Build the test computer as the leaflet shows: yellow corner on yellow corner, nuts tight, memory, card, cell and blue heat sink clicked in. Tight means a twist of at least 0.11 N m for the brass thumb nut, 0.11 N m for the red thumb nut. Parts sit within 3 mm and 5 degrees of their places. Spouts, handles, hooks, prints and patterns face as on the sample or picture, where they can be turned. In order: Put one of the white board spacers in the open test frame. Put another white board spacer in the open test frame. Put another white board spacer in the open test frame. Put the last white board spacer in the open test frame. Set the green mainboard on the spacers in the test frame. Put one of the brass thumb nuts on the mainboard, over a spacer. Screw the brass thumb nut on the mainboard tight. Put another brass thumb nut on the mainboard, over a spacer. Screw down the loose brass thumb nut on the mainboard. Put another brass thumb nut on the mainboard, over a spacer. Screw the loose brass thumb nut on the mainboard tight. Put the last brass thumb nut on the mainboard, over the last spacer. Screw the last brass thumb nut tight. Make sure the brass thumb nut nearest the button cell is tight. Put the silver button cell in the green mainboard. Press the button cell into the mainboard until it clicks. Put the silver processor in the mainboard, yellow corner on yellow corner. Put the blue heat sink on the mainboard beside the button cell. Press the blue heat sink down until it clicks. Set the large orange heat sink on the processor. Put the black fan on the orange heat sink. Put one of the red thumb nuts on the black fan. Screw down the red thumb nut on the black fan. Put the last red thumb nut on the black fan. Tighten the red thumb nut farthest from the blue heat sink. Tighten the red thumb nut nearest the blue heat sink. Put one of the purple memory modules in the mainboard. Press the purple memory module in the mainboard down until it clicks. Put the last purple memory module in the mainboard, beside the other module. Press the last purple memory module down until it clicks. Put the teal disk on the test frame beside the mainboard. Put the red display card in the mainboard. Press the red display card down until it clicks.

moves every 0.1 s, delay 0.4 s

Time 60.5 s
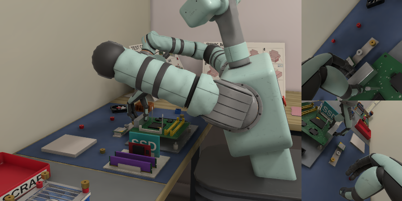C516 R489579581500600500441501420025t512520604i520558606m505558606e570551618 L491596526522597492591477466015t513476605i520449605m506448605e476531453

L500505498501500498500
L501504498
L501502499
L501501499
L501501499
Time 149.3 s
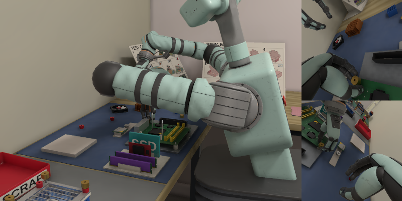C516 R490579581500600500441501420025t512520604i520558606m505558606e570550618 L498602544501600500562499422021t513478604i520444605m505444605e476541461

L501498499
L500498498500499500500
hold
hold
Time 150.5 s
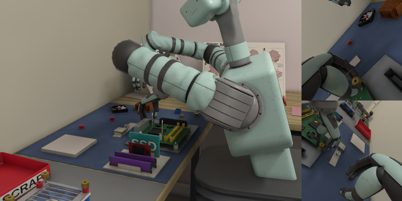C516 R490579581500600500441501420025t512520604i520558606m505558606e570551618 L498602544500600500593500464013t513474604i521448605m506448605e486532473

Lt501487495i499506498m499505497
Lt501487496i499507498m500506498
Lt501487496
Lt501486495i499507498m500506498
hold
Lt501485495i498507498
L501498499500503500500t501484494
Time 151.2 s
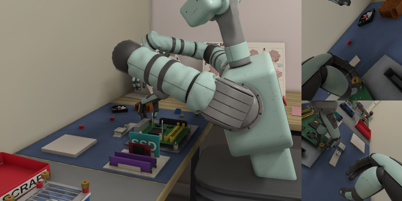C516 R490579581500600500441501420025t512520604i520558606m505558606e570551618 L498602544500600500593500464010t513472604i520449605m505451605e486532473

L501499499500510500500m500506497
L501499499500515500500i499508497
L500498499500516500500t501483494i499509497m500507497
L501498499500516500500
L501499500500516500500t499483493
L501499500500517500500
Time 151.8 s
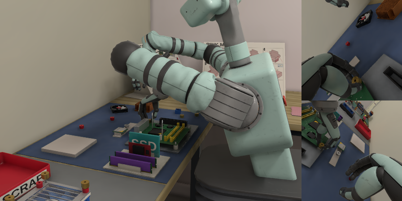C516 R490579581500600500441501420025t512520604i520558606m505558606e570551617 L498602544500600500589500454009t514472604i520449605m505451605e483534471

L501499500500517500500
L501499500500516499500
L502498500500516499500t495483493i498510496m500504498
L502498500501516500500
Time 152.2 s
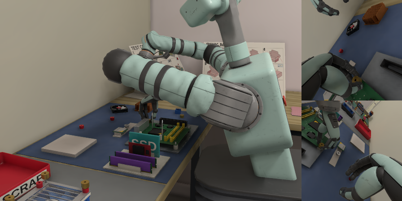C516 R489579581500600500441501420025t512520604i520558606m505558606e570551617 L498602543500600500575500434008t516472604i521449605m505452604e478539465

L502498500501517500500t492483493
L502498500500517500500
L502498500500517500500
L502498500500513499500
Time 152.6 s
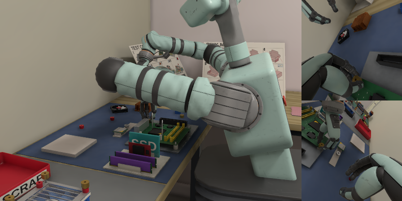C516 R489579581500600500441501420025t512520604i520558606m505558606e570551618 L498602543500600500557500418008t519471604i521449605m504453604e475544459

Lt490483493
hold
Lm501502499
Lt500484494
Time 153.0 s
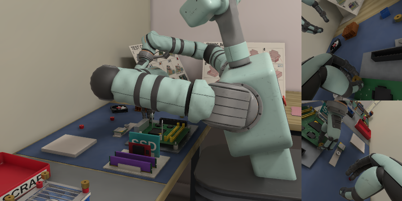C516 R489579581500600500441501420025t512520604i520558606m505558606e571550618 L497602543500600500533500406008t518471604i521448605m504453604e473547455

Lt504496499i499505498m501500500
L504498499t505505502i500499500m500499500
Lt505506502i500498500m500498500
Lt504506501i500497500m499497500
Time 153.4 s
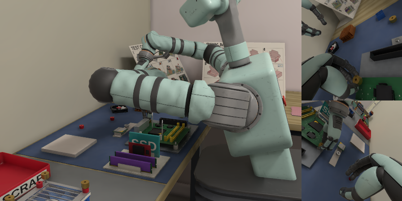C516 R489579581500600500441501420025t512520604i520558606m505558606e571550618 L497602544500600500533500405001t505466601i520449605m505455603e473547455

Li500497500m500497500
Lt502503500i500497500m499497500
Lt502503500m499497500
Lt502503500m499497500
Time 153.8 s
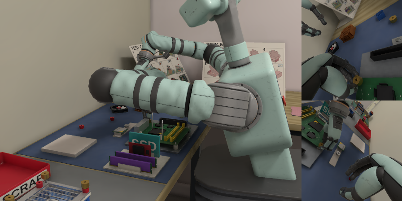C516 R489579581500600500441501420025t512520604i520558606m505558606e571550618 L497602544500600500532500405009t508472603i521447605m505453603e473547455

Lt501502500
Lt501501501m501497501
Lt501501501m501497501
Lt502501501m501497501
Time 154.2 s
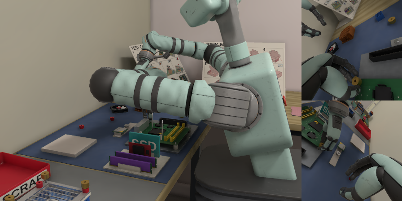C516 R490579581500600500441501420025t512520604i520558606m505558606e570550618 L498602544501600500532500405016t510475603i521444605m504449603e473547455

hold
Lm501498501
hold
hold
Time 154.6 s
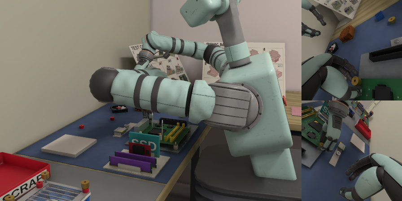C516 R490579581500600500441501420025t512520604i520558606m505558606e570551618 L498602544501600500532500405021t512478604i521444605m505444605e473547455

hold
hold
L501499498
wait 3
R509501498500498500500t500499500i500502499m500502499 L500490499t501504501i499496501m500497500
R516504497500497500500 L500481498
R512502497500498500500i500502500 L496474490500502500500
Rm500501500 L490470480500503500500t500501500i500499500
L481473469500504500500
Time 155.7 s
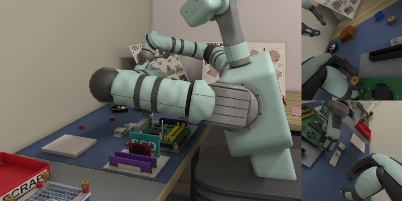C516 R490580581500600500441501419025t512520604i520558606m505558606e572550618 L498602544501600500532500405021t512478604i521444605m506443605e473546455

L475478460500505500500
L474481455500506500500
L474482454500507500500
L473483454499507500500
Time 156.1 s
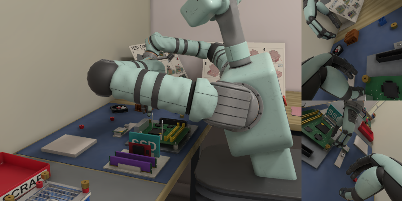C516 R494581581500600500443500418028t512519604i520560605m505560605e574549618 L493590536501600500528500404028t513481605i520440606m506441605e471540444

L473484454499507500500
L473484454500507500500
L473485455499507500500
L475489458499505500500
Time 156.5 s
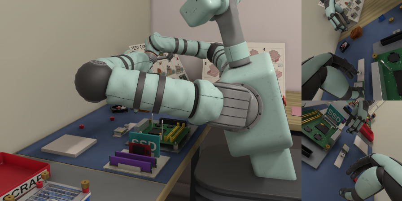C516 R494581580500600500443500418028t512519604i520560605m505560605e574549618 L482583518501600501520501402028t513481605i520440606m506441605e471539420

L479495463499504500500
L486504475
L492510487500501500500
L497506494
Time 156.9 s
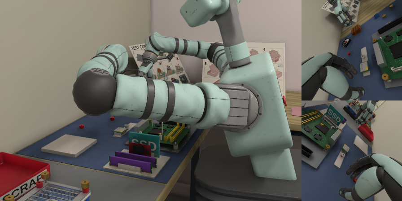C516 R494581580500600500443500418028t512519604i520560605m505560605e574549618 L471577499500600500510500400028t513481605i520440606m506441605e476540401

L500501498
hold
hold
hold
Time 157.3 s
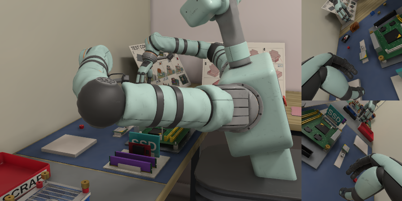C516 R494581580501600500443500418028t512519604i520560605m505560605e574549618 L465579489500600501507500400028t513481605i520440606m506441605e479543394

hold
R501499500
R502499500
hold
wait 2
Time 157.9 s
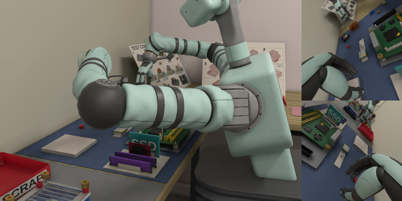C516 R494581581501600500443500418028t512519604i520560605m505560605e574549618 L465579489500600500507500400028t513481605i520440606m506441605e479543395

Le499499503
R501499500 L501500499
R501500500e497501500 Le501496502
Re497499499 Le502494502
Re498497499 L501499499e502493503
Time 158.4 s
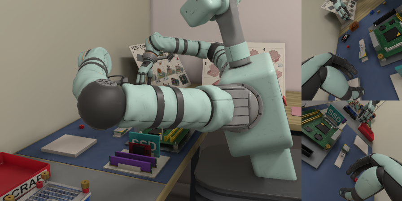C516 R494581581501600500443500418028t512519604i520560605m505560605e575549618 L465579489500600500507500400028t513481605i520440606m506441605e479542395

Re497496498 Le502494503
R500500499e498495498 Le503493503
Re498494497 Le504490503
Re498494497 Le504490504
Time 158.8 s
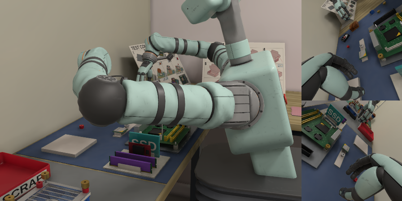C516 R494581581501600500443500418028t512519604i520560605m505560605e575547617 L465579489500600500507500400028t513481605i520440606m506441605e480539395

Re499493496 Le504490504
Re499493496 L501500499500500500500e504490504
Re499493496 Le504491504
Re499494496 Le504492504
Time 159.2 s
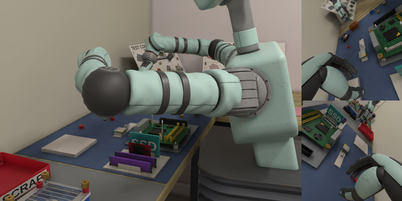C516 R494581581501600500443500418028t512519604i520560605m505560605e576544616 L465579489500600500507500400028t513481605i520440606m506441605e482535395

Re499494495 Le504492504
Re499493495 Le504492504
R501498499e499493495 L501498500e504492505
Re499494494 Le504492505
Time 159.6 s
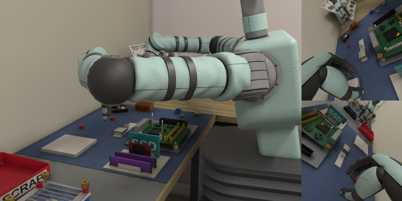C516 R494581581501600500443500418028t512519604i520560605m505560605e576540615 L465580489501600500506500400028t513481605i520440606m506441605e484530396

R501498499e499492494 Le505492504
R501498499e499493495 L501498499e504493504
Re498496496 Le503495503
Re498497497 Le502497503
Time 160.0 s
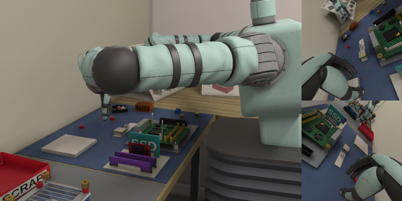C516 R494581581501600500443500418028t512519604i520560605m505560605e576537613 L465580489501600500506500400028t513481605i520440606m506441605e486526397

R500497500
R501497500
hold
hold
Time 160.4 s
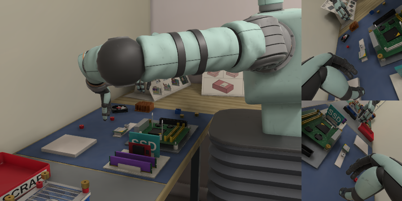C516 R494581581501600500443500418028t512519604i520560605m505560605e577534611 L465580489501600500506500400028t513481605i520440606m506441605e488523398

hold
hold
R508500498500498500500
R517503497500495500500
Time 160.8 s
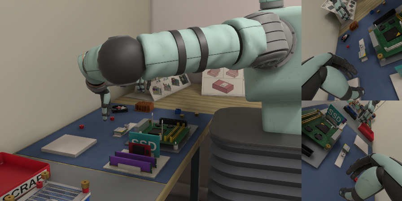C516 R494581581501600500443500418028t512519604i520560605m505560605e577534611 L465580489501600500507500400028t513481605i520440606m506441605e488523398

R526506496500490500500
R534509495500484500500
R540511494500479500500
R542512494500476500500
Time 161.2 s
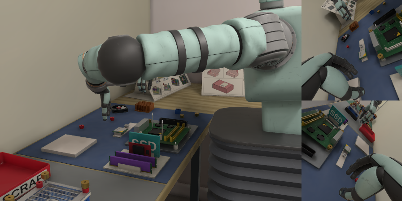C516 R497582580501600500446500416028t512519604i520560605m505560605e579533611 L465580489501600500507500400028t513481605i520440606m506441605e488523398

R542514494500474500500 L501498499
R541515494500474499500
R537517494499477499500
R532519495500482499500
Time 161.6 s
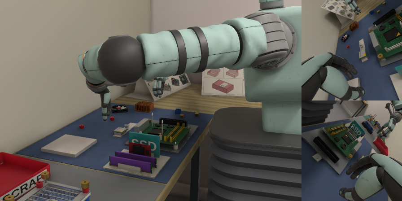C516 R516589578500600501478500402028t512519604i520560605m505560605e588533613 L465579489501600500507500400028t513481605i520440606m506441605e488523398

R521518497500488500500
R510514498500493500500
R504507498
hold
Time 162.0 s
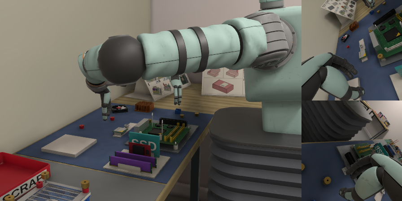C516 R531597576500600500510500400028t512519604i520560605m505560605e594535613 L465579489501600500507500400028t513481605i520440606m506441605e488523398

hold
R501498499
R501500500
R501506500
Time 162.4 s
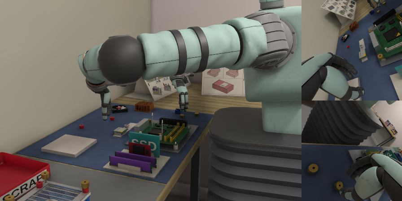C516 R532600576500600500514500401028t512519604i520560605m505560605e595537612 L465579489501600500507500400028t513481605i520440606m506441605e488523398

R501511499
R501512499
R501511499
R501508499
R501505499
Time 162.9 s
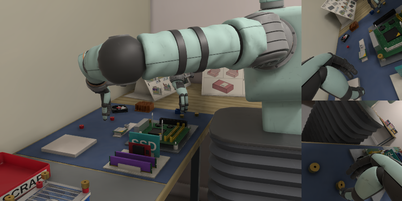C516 R533604576500600500514500401028t512519604i520560605m505560605e595539612 L465579489501600500507500400028t513481605i520440606m506441605e488523398

R500502499
hold
hold
hold
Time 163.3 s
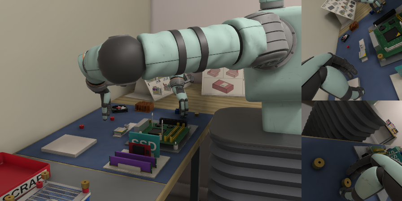C516 R533608576500600500514500401028t512519604i520560605m505560605e594542611 L465579489501600500507500400028t513481605i520440606m506441605e488523398

Rt500504500i500494500m500496500
hold
Rt500504500i500494500m500496500
Rt500504500i500494500m500495500
Ri500494500
Rt500503500i500494499m500495500
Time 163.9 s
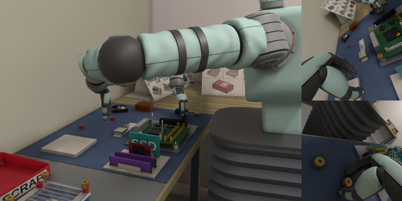C516 R532608576500600500514500401023t512522604i520556606m505558605e594542611 L465579489501600500507500400028t513481605i520440606m506441605e488523398

Rt500503500i500494499m500495500
Rt500502500i499494500m500495500
Rt500501500i499500500m500500499
Rt501504499i499499499m500500499
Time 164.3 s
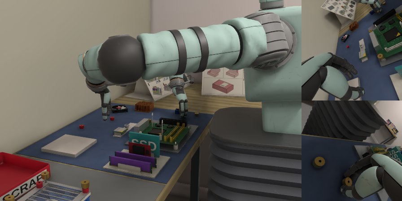C516 R532608576500600500514500401015t512525604i520551606m505553605e594542611 L465579489501600500507500400028t513481605i520440606m506441605e488523398

hold
Rt501507499i500497499m500497500
Rt500505499
hold
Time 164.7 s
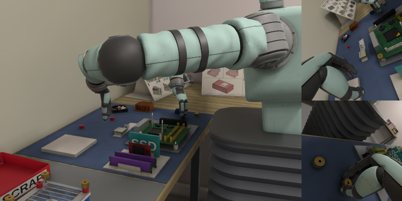C516 R532608576500600500514500401013t512525605i520548606m506551605e594542611 L465579489501600500507500400028t513481605i520440606m506441605e488523398

hold
R501490498500499500500
R501481495500497500500
R502477481500492500500
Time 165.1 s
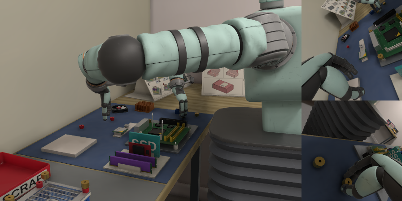C516 R532608576500600500514500401011t513526605i521548605m506551606e594542611 L465579489501600500507500400028t513481605i520440606m506441605e488523398

R502477466500485499500
R502481454500478499500
R502487447499473500500
R502489445499471500500
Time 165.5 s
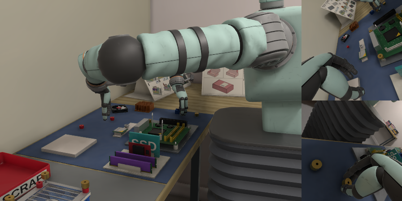C516 R533602572500600500520500402011t512526605i521548605m506551606e593539612 L465579489500600500507500400028t513481605i520440606m506441605e488523398

R503491446499472500500
R503495449499476500500
R503499454500480500500
R503506468500487500500
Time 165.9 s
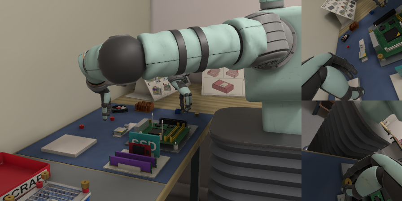C516 R533596553500600500551500414011t512526605i521548605m506551606e577544608 L465579489501600500507500400028t513481605i520440606m506441605e488523398

R502511483499494500500
R501507494499497500500
R501502499
hold
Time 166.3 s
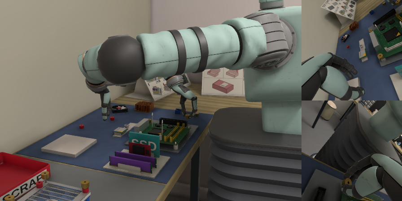C516 R534596532500600500577500437011t512526605i521548605m506551606e560550599 L465579489501600500507500400028t513481605i520440606m506441605e488523398

hold
R502500501497501502500
R503502501496500504500
R502502501497499503500
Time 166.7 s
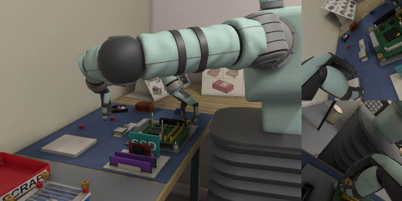C516 R534599529501600500580499440011t512526605i521548605m506551606e559552597 L465579489500600500507500400028t513481605i520440606m506441605e488523398

R501502500
R501503500
R501503499
R501501499
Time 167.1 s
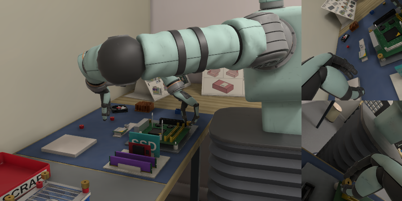C516 R535600530497600496580500440011t512526605i521548605m506551606e562554598 L465579489501600500507500400028t513481605i520440606m506441605e488523398

hold
hold
Rt501503499i500499500m500498499
Rt500501500i500501500m500499500
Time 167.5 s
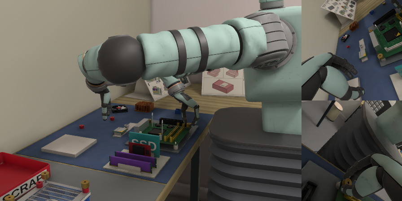C516 R535601530497600495580499440011t512525605i521548605m506551606e563555598 L465579489501600500507500400028t513481605i520440606m506441605e488523398

Rt500499500m500501500
Rt500498500i500502500m500502500
R501499500t500498500i500503500m500503500
Rt500497500i500503500m500504500
Rt500492500i500511500m500509500
Rt500488500i500515500m500513500
Rt501488500i500516500m500513500
Rt501493500i499510500
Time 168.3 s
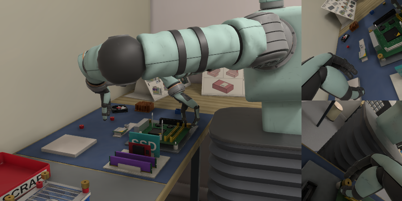C516 R535601530497600495580499440018t512522605i521551605m506554606e563555598 L465579489501600500507500400028t513481605i520440606m506441605e488523398

hold
hold
Ri500501500
hold
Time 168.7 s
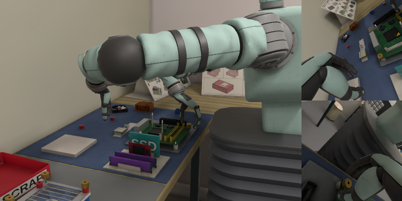C516 R535601530497600495580499440044t513511605i520567605m506568606e563555598 L465579489501600500507500400028t513481605i520440606m506441605e488523398

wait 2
R500498499504499504500
R500496499510497511500
R499495499514496515500
R499494499516495516500e488494494
R499495507512496513500e495494498
